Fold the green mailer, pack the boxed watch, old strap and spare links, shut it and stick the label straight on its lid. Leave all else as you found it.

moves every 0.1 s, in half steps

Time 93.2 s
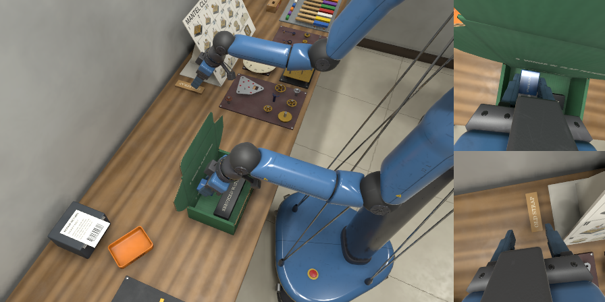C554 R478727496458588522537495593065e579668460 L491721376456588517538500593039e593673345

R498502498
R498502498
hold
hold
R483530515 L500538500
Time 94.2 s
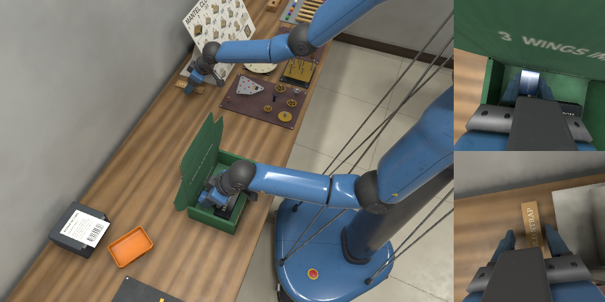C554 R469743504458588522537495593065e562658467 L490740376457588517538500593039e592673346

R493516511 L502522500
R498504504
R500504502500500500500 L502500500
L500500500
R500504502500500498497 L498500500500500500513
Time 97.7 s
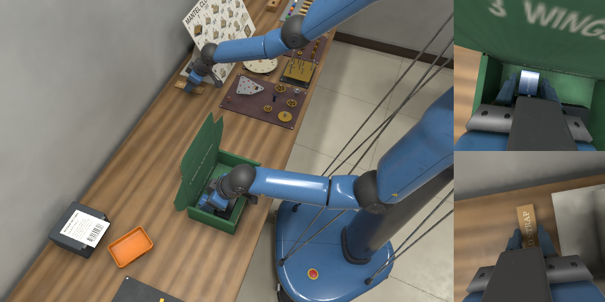C554 R467746506458588522537495593035e557654470 L491745376456588518538500593052e591673346

R500482500 L500480500
R500460494 L500458500
R503438484 L502434500
R508424475 L502420500
R508420473 L502418500
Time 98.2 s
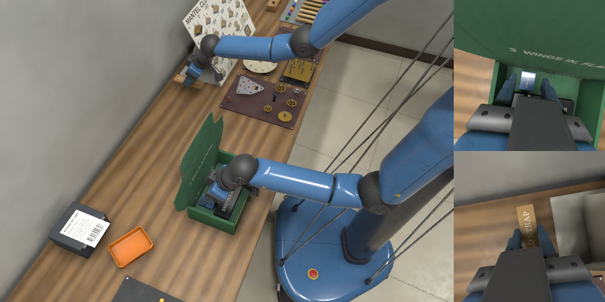C554 R468733503458588522537495593035e566661465 L491731376456588518538500593052e594673345

R521440460500492502500 L499424482
R544472439500478506500 L495436450
R563494426503470508500 L493444428
R569498419503466508500 L495444422
R571498419501464508500 L498456440
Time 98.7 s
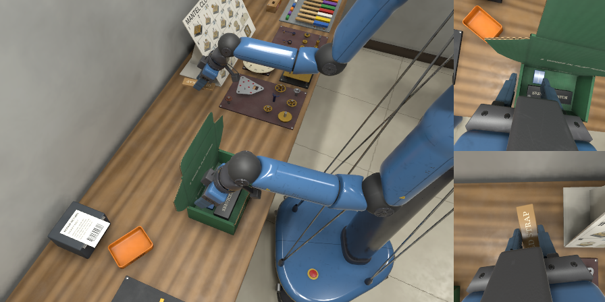C554 R479725488452586515522495598035e587671457 L490714365456588518538500592052e594673344

R571498419501466508500 L500480472
R569500421501466508500
R569500421501466508500
R569498421501466510500
R569498421501466510500
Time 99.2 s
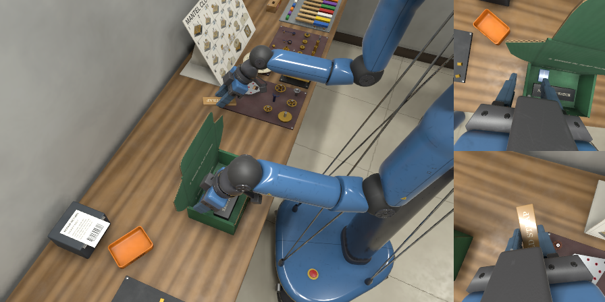C554 R500724464442581496486494599035e613674450 L490710359456588518538500593052e594673344

R571498419501466508500
R571496419503466508500
R571498421503466508500
R571498421501466508500
R550498416500466504500
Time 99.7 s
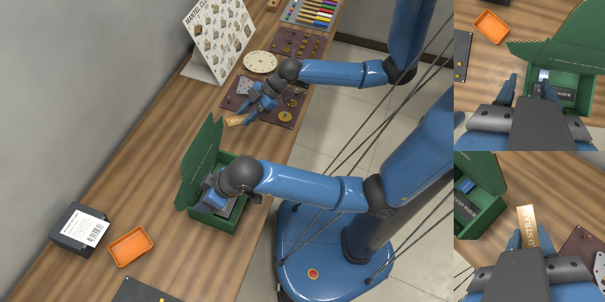C554 R518723443440577481458490590035e635670449 L490710359456588518538500593052e594673344

R516498409502466498500
R487498403501466492500
R473498400503466488500
R469498398505466486500
R469498398505466486500
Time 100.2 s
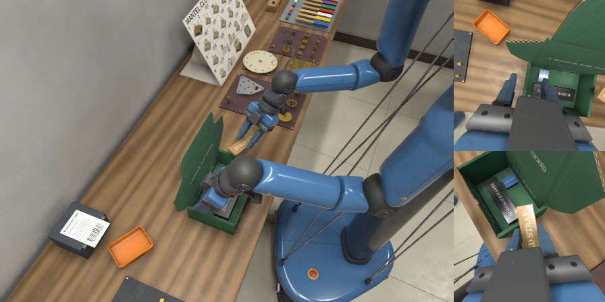C554 R519723414455582464428491569035e623673454 L490710359456588517538500593052e594673344

R469498400503466488500
R471496400503466488500
R471494400505466488500
R471494402505466488500
R479496425503476490500
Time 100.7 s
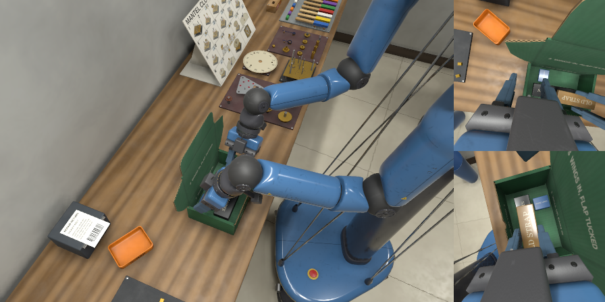C554 R511722386478588457409498542035e596672445 L490710359456588517538500593052e594673344

R490496465502490494500
hold
L502498502
hold
R500500502
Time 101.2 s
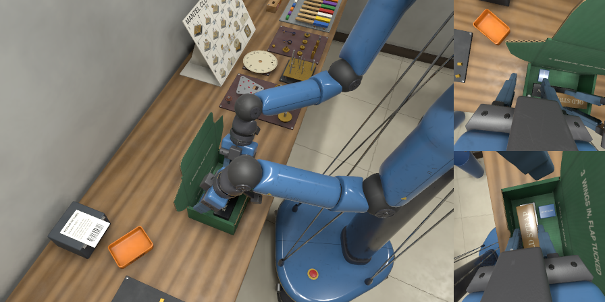C554 R510721382483588457407500538035e592671442 L490710359456588518538500593052e594673344

hold
R498502502
hold
hold
hold
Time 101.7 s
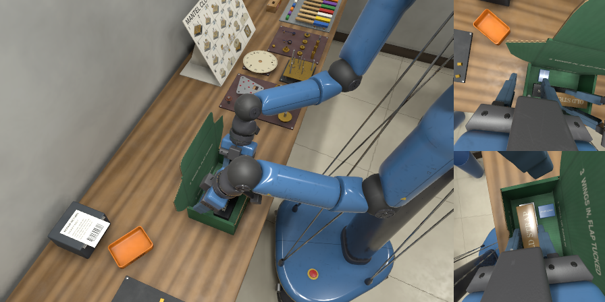C554 R509722382483588457407500538035e592671442 L489710359456588518538500593052e594673344

R502528500
R500558498
R500566498
R500562500
R500550500
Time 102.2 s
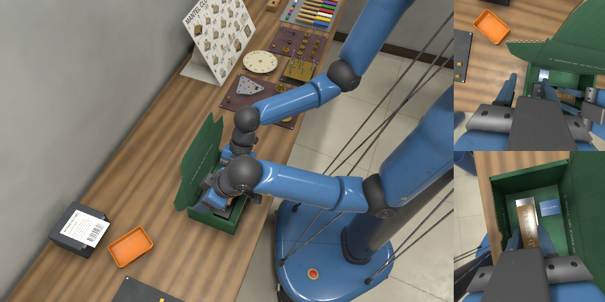C554 R509736382483588457407501538035e591671442 L489710359456588518538500593052e594673344

R500532500500500502513
R502514502
R502504502500500500500
hold
hold
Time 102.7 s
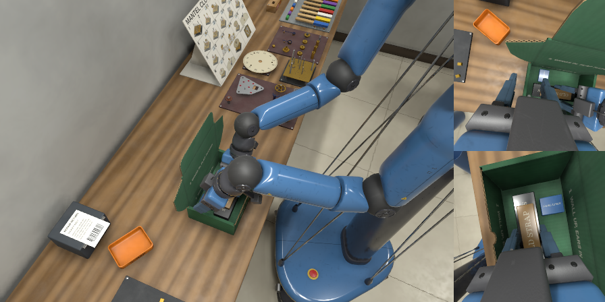C554 R510740382482588456407500538048e590671441 L490710359456588518538500593052e594673344

hold
R500498500 L500492500500502500500
R500486500 L496458500504514500500
R500470500 L494422500508528501500
R500456500 L494408500508534503500
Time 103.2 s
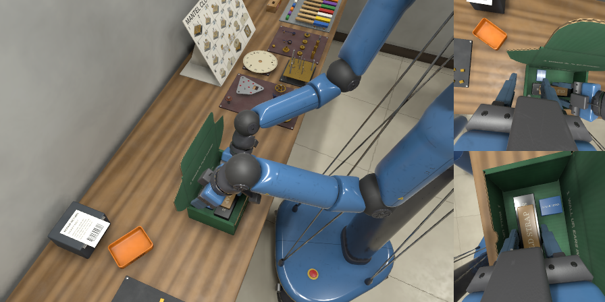C554 R510737382482588457407500538048e591671442 L489701359458587525548498588052e590673343

R500446500 L492406501508534503500
R500440500 L492406501508534503500
R502442506498498500500 L494414500508532503500
R517456539496496500500 L498448500504520502500
R535470576494492500500
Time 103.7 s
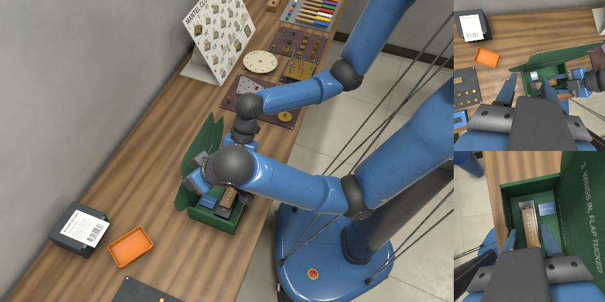C554 R511722386483588455407500536048e595672444 L487679359465584542571495571052e577670341

R544476593492490501500
R545474595490490501500
R542476593490490499500
R536478592492490499500
R508478594492492501500 L498500498
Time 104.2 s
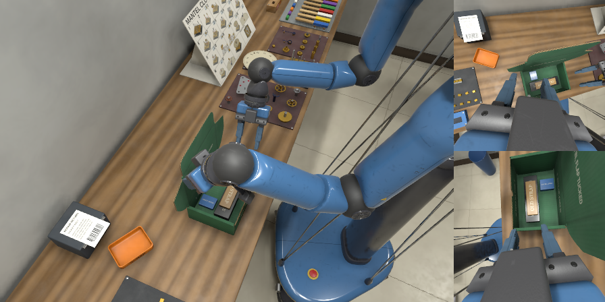C554 R523715412487583446404503528048e609674451 L488679359465584542571495570052e577670341

R480478596492492501500
R468478596492490501500
R467478598492490499500
R467476600492490499500
R468478592492490501500
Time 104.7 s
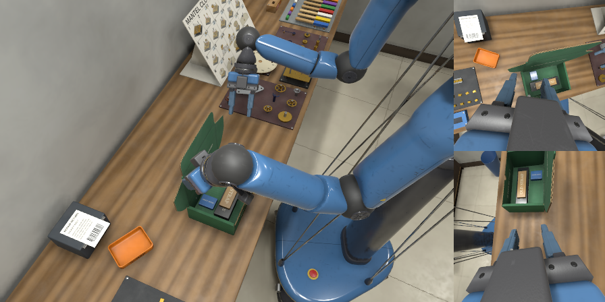C554 R515708439492578438402505519048e597673454 L487679359465584542571494570052e576670341

R482486555
hold
R500500500
hold
hold
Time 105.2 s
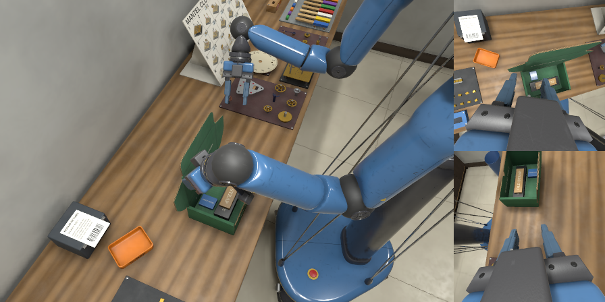C554 R513707446493577437401505516048e592672457 L487679359465584542571494570052e576670341

hold
B500503498
B500510492
B500520484
B500531476
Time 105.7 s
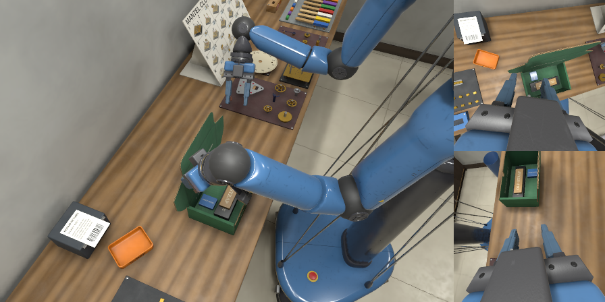C554 R514707445492577437402505519048e593672453 L486679359466584542573495569052e575670338

B500540469
B500546464
B500550460
B501553458
B501553458
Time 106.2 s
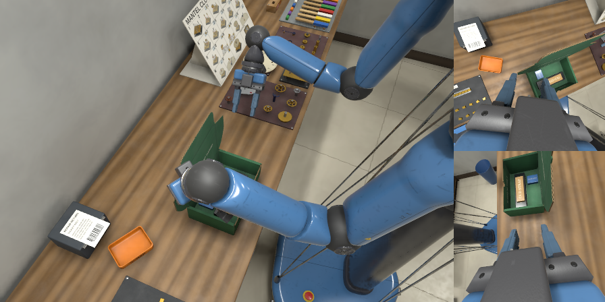C554 R519707434483577439406505533048e599672431 L480679352473584547582495558052e564670320

B501550460
B501545463
B500539468
B500532474
B500523482
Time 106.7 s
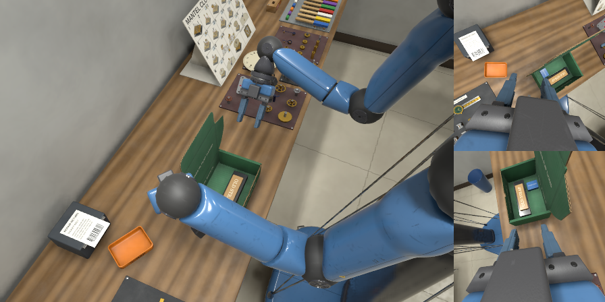C554 R522707423475577442411505545048e601672411 L472679348479584550589494546052e552670305

B500512490
hold
hold
hold
hold
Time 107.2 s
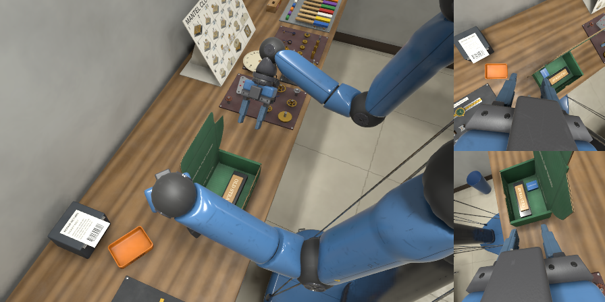C554 R523707423474577442412505546048e601672408 L471679349480584550589495545052e550670303

hold
hold
R482496529498498501497 L497512497504514500497 B500500500
R468494565494494502500 L497524499509530501500
R463496578494494502500 L496528502509536501500
